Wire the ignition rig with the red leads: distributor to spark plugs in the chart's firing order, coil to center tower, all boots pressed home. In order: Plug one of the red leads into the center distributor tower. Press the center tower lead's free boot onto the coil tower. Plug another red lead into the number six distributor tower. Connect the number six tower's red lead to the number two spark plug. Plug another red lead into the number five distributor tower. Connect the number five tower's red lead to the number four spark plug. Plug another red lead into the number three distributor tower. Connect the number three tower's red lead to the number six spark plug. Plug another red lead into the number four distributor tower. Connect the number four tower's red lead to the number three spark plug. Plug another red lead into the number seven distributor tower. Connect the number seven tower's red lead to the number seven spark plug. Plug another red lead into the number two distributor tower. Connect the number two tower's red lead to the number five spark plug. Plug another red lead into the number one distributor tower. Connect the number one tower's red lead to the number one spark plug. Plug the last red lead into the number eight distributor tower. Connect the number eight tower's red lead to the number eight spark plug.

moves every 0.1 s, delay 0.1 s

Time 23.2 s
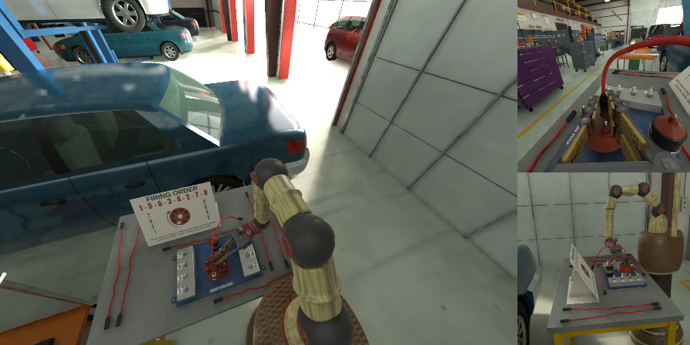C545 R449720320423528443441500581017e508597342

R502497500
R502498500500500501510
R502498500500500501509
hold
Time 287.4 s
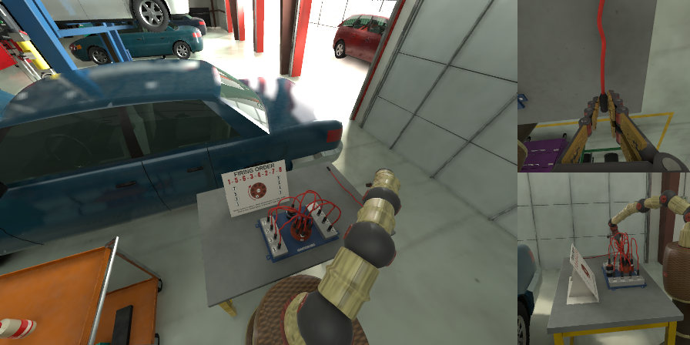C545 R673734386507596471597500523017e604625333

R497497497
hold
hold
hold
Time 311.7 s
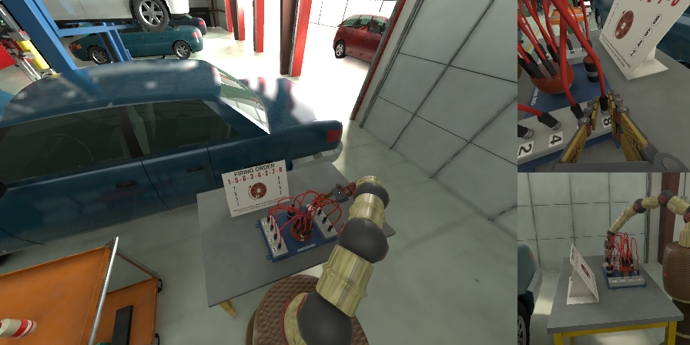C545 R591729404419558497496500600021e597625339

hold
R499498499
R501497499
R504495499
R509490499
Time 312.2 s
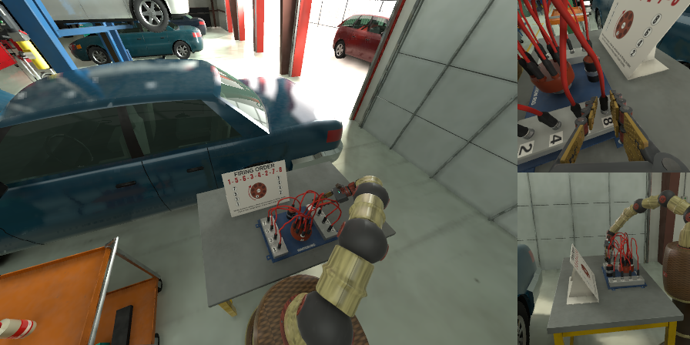C545 R592729404419558497496500600026e597625339

R514486499
R522479500
R528473499
R535465501
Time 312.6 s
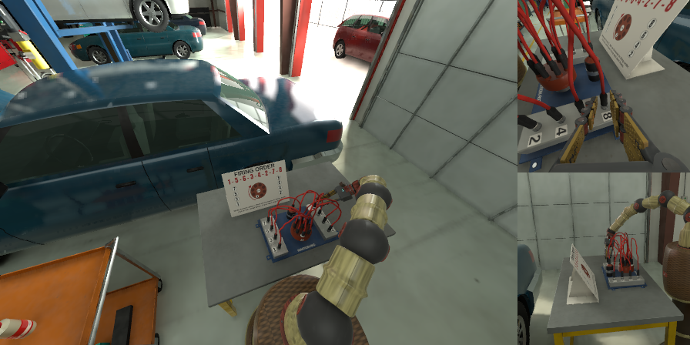C545 R597724404419558497496500600026e600624338

R537461501
R537457501
R535455500500500500540
R530457500500500500540
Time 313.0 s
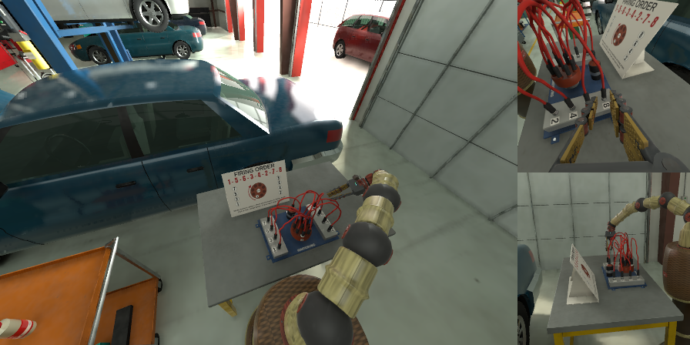C545 R612710405419558497496500600026e605623336

R524463499500500500540
R515474499500499500540
R509483499500500500540
R503492498500500501540
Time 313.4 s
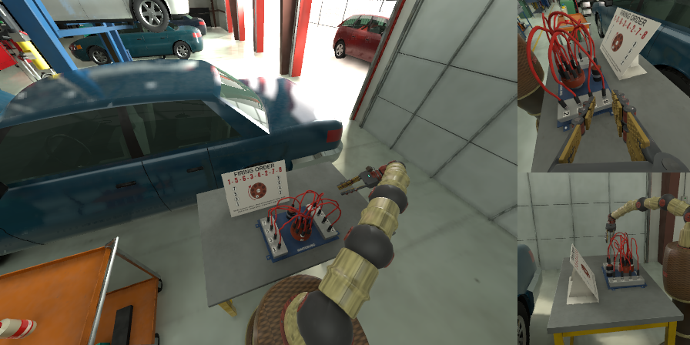C545 R623696406419559497496500600038e609623335

R500496498500500501533
hold
hold
hold
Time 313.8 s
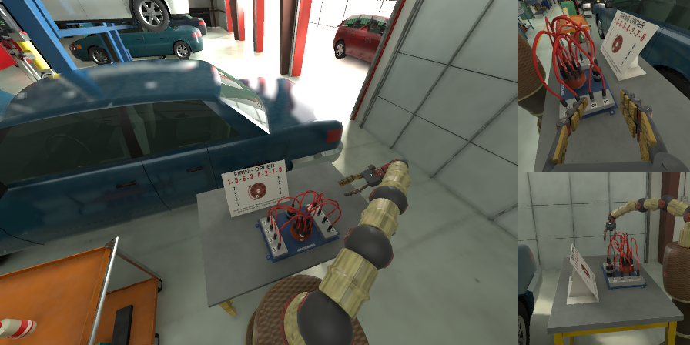C545 R624694406419558497496500600074e610624334

hold
hold
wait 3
R498498497
hold
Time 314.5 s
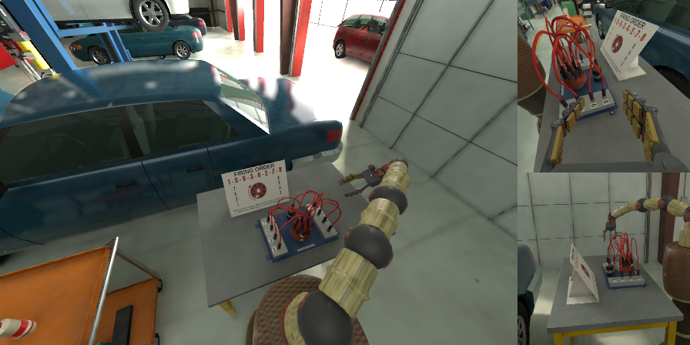C545 R624694406419558497496500600080e610624334

hold
hold
hold
hold
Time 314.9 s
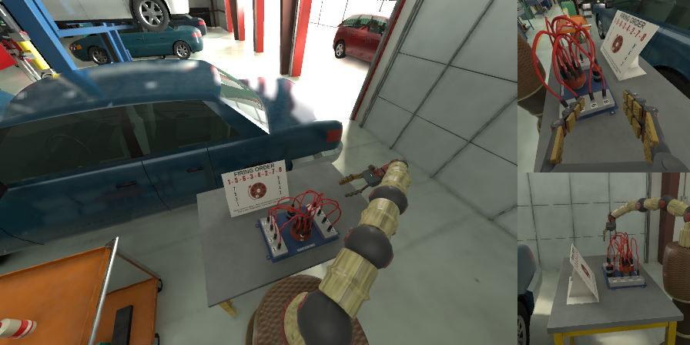C545 R624694406419558497496500600080e610624334

hold
hold
hold
hold
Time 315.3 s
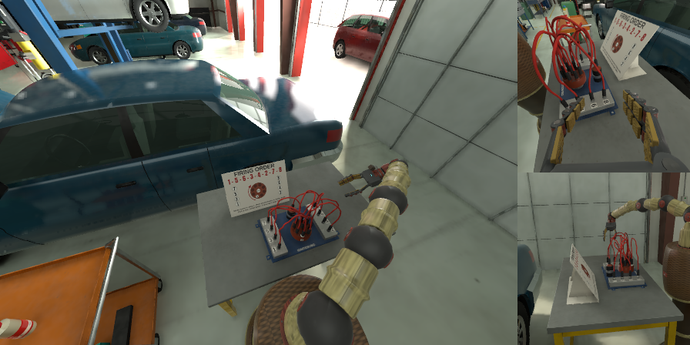C545 R624694406419558497496500600080e610624334

done
